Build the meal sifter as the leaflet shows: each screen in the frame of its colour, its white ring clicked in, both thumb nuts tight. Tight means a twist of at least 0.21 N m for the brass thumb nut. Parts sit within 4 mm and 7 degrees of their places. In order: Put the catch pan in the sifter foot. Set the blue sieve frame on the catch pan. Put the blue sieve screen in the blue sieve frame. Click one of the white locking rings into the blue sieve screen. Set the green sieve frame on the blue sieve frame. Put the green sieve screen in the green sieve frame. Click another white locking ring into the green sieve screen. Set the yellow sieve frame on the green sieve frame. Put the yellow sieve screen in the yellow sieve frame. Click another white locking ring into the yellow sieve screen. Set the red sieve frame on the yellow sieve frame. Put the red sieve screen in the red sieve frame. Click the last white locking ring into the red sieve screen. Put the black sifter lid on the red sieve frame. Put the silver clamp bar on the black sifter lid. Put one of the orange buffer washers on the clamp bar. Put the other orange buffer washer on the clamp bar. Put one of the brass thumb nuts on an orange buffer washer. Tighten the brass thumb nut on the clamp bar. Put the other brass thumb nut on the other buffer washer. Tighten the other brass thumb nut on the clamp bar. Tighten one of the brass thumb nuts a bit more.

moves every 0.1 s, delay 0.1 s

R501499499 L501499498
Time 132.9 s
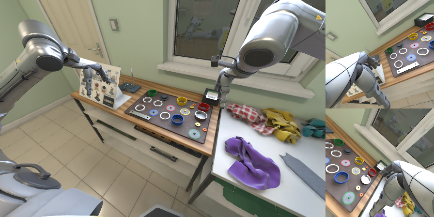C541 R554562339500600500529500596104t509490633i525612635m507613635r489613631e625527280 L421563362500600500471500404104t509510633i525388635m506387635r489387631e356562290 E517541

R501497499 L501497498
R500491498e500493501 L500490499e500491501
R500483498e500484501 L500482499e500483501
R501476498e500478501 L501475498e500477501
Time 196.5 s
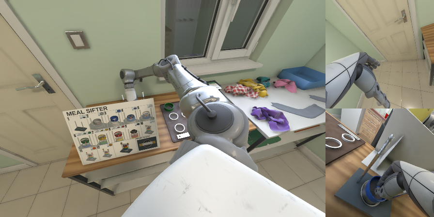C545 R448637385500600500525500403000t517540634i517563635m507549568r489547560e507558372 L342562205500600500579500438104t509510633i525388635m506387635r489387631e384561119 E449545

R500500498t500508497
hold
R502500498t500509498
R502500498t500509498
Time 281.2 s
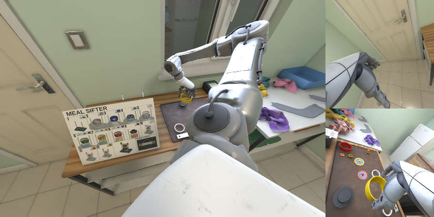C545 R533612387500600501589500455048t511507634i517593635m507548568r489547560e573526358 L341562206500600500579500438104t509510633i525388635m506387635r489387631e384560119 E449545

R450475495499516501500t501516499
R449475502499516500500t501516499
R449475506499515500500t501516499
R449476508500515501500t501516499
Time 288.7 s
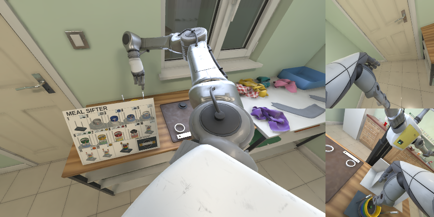C545 R468588386500600500526500403026t514520634i516578635m507547580r489544572e529532373 L342562205500600500579500438104t509510633i525388635m506387635r489387631e384561119 E449545

R556503506t501507500i500496500
R555508506t500502500
R553513505500499500500t500503499i501495499m500500499r500500499
R552517505t500499500i500499500m500500501r500499500
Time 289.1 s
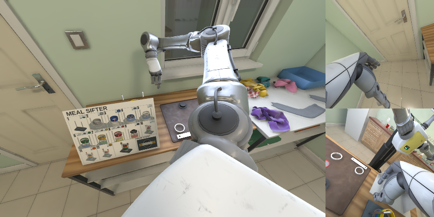C545 R491590389500600500526500403017t515527634i517572635m507547580r489544572e548529369 L342562205500600500579500438104t509510633i525388635m506387635r489387631e384561119 E449545

R551520505t500503500i499498500r500499500
R550522504499500499500m500500501r500500501
R549522504t501504500r500501500
R550522505i501497500m500500499
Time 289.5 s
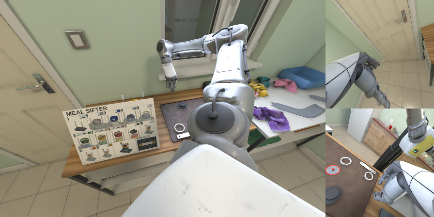C545 R512599391500600500527500404013t515529634i516570635m507547580r489543572e562529365 L341562206500600500579500438104t509510633i525388635m506387635r489387631e384560119 E449545

R550522505t500507498i501491498m500500497r500500497
R550523504t500501500i500501500m499500500r500499500
R549522504i499503501m500500501r500500501
R549522504i499505501
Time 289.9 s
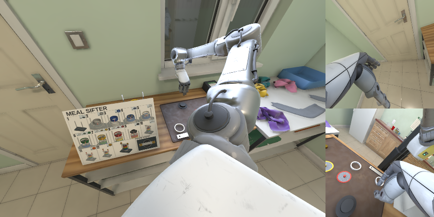C545 R533609394500600499527499404007t516533633i517566635m506547579r489543570e571528360 L341562206500600500579500438104t509510633i525388635m506387635r489387631e384560119 E449545

R549522505t500499501
R549522504
R549522504
R549522504
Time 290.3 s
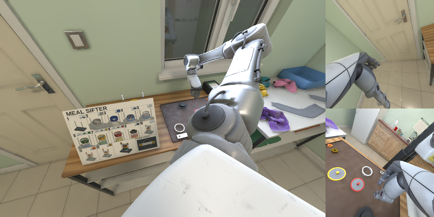C545 R553619396500600499527499404011t515531634i516569635m507547580r489544572e577528357 L341562206500600500579500438104t509510633i525388635m506387635r489387631e384560119 E449545

R549522504
R550522504
R549522504
R544520504e498511504
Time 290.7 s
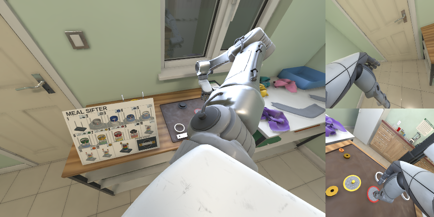C545 R574629399500600499527499404011t515531634i516569635m507547580r489544572e578531356 L341562206500600500579500438104t509510633i525388635m506387635r489387631e384560119 E449545

R538517503e496509504
R528512503e498510503
R520509501e499509502
R513505500
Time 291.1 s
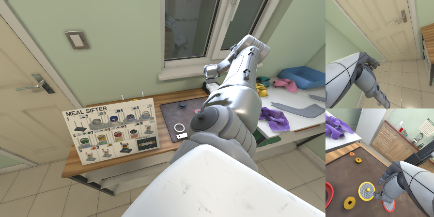C545 R589636400500600499527499404011t515531634i516569635m507547580r489544572e578535358 L341562206500600500579500438104t509510633i525388635m506387635r489387631e383560119 E449545

R506501500
R502500499
hold
hold
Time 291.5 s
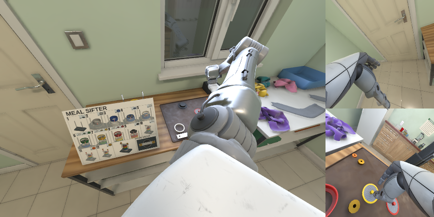C545 R592637401500600499527499404011t515531634i516569635m507547580r489544572e577537358 L341561206500600500579500438104t509510633i525388635m506387635r489387631e383560119 E449545

hold
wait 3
R499499498
hold
hold
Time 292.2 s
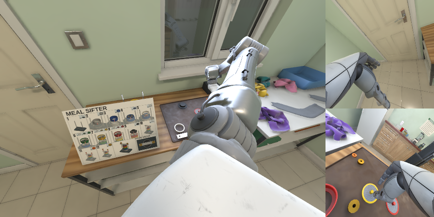C545 R591638400500600499527499404011t515531634i516569635m507547580r489544572e577537358 L341561206500600500579500438104t509510633i525388635m506387635r489387631e383560119 E449545

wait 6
R501510499
R501521499
R500524499
R500519499
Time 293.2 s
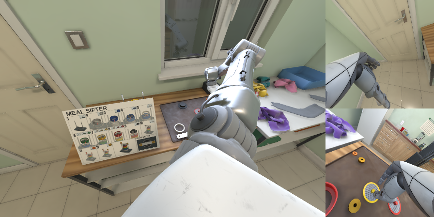C545 R591642401500600499527499404011t515531634i516569635m507547580r489544572e576540359 L341562206500600500579500438104t509510633i525388635m506387635r489387631e383560119 E449545

R501511499
R501505498
R500501498
hold
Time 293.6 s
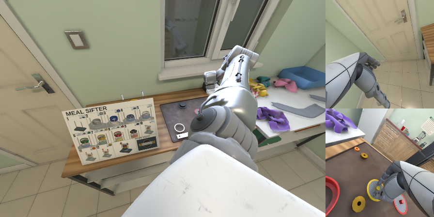C545 R591648400500600499527499404011t515531634i516569635m507547580r489544572e575544360 L341561206500600500579500438104t509510633i525388635m506387635r489387631e383560119 E449545

hold
Rt500503500i500499500
Rt501506500i501496500
hold
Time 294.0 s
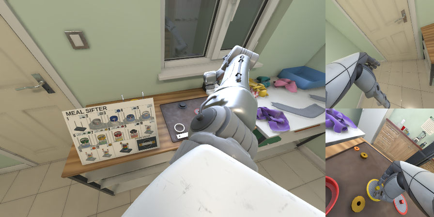C545 R591648400500600499527499404009t516533634i516568635m507547580r489544572e575544360 L341561206500600500579500438104t509510633i525388635m506387635r489387631e383560119 E449545

Rt501505500i501496500
Rt501505500i500496500
Ri500496500
Rt500501500i500499500
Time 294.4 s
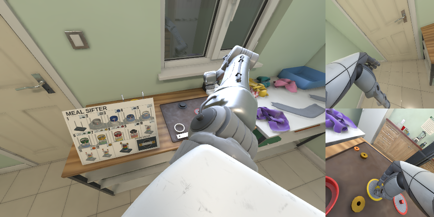C545 R591648400500600500527500404001t516538635i517564636m507547580r489544572e575544360 L341561206500600500579500438104t509510633i525388635m506387635r489387631e383560119 E449545

Rt500505498i500496498m500500499r500500499
Rt501509497i501492497m500500496r500500497
Rt501510497i502490497
Rt501510497r500500497
Rt500510497m500500497r500500497
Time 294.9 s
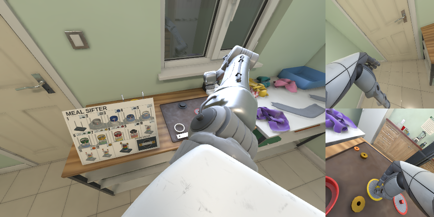C545 R591648400500600500527500404000t517539634i517563635m507547577r489544570e575544360 L341561206500600500579500438104t509510633i525388635m506387635r489387631e383560119 E449545

R500496499t501510497i501491497m500500497r500500497
R500491499t501510497m500500497r500500497
R501483499t501510497m500500497r500500497
R501478499t501510497m500500497r500501497
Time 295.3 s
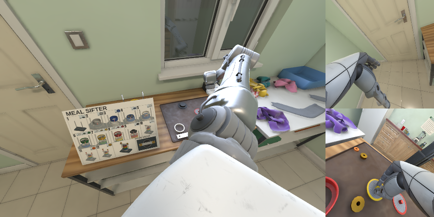C545 R591647400500600500527500404000t517540634i518563635m507547574r489544566e575543360 L341561206500600500579500438104t509510633i525388635m506387635r489387631e383560119 E449545

R500478499t501510497m500500497r500501497
R500481499t501510497m500500497r500501497
R499488499t501510497m500500497
R500494499t501510497m500501498r500501498
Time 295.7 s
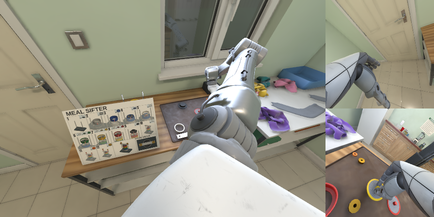C545 R591639401500600500527500404000t517540634i518563635m507547570r489545562e578537358 L341561206500600500579500438104t509510633i525388635m506387635r489387631e383560119 E449545

Rt501510497m500501498
Rt501510497r500502499
Rt501510497
Rt501510497
R499498498t500510497
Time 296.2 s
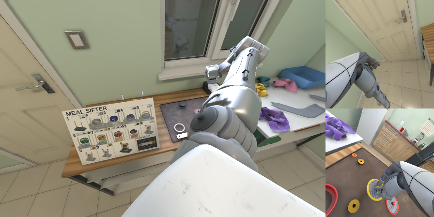C545 R591637401500600500527500404000t517540634i518563635m507549568r489547560e578537358 L341561206500600500579500438104t509510633i525388635m506387635r489387631e383560119 E449545

R492495498t500510497
R482490497t500510497
R471485496t500510497
R462480495t500510497
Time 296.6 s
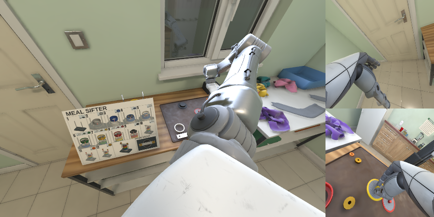C545 R586635400500600500527500404000t517540634i518563635m507549568r489547560e578535357 L341561206500600500579500438104t509510633i525388635m506387635r489387631e383560119 E449545

R455477494t500510497
R451475494t500510497
R449474494t500510497
R448474493t500510497
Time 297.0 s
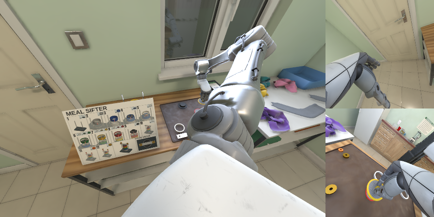C545 R567625398501600500527500404000t517540634i518563635m507549568r489547560e578529356 L341561206500600500579500438104t509510633i525388635m506387635r489387631e383560119 E449545

R448474493t500510497
R448474494t500510497
R449474494t500509497
R448474494t500509497
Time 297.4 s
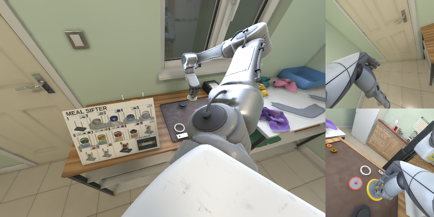C545 R545614395501600500527500404000t517540634i518563635m507549568r489547560e576527357 L341561206500600500579500438104t509510633i525388635m506387635r489387631e384560119 E449545

R448475493t500510497
R449475494t500510497e479500512
R449475494t500509497
R448474494t500509497
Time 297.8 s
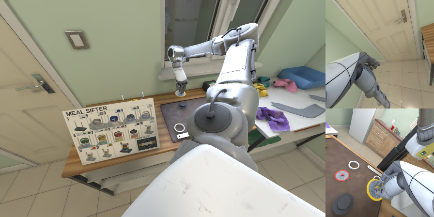C545 R523604393500600500527500404000t517540634i518563635m507549568r489547560e570528361 L341562206500600500579500438104t509510633i525388635m506387635r489387631e384561119 E449545

R449475493t500509497
R450475493t500509497
R449476493t500509497
R447478494t500510497
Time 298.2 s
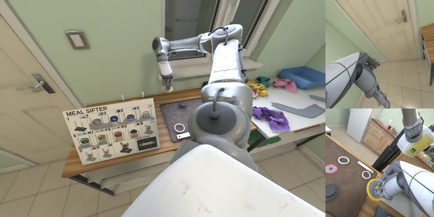C545 R501594390501600500527500404000t517540634i518563635m507549568r489547560e558529366 L341562206500600500579500438104t509510633i525388635m506387635r489387631e384561119 E449545

R445483494t500510497e458501511
R445489493t500509497
R444495493t500509497
R444500493501501501500t500509497
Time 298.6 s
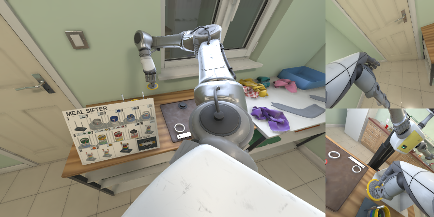C545 R477587388501600499527499404000t517540634i518563635m507549568r489547560e541529371 L342562206500600500579500438104t509510633i525388635m506387635r489387631e384560119 E449545

R445508493t500509497
R448516493500501501500t500509497
R459530495t500509497
R470542496t500509497
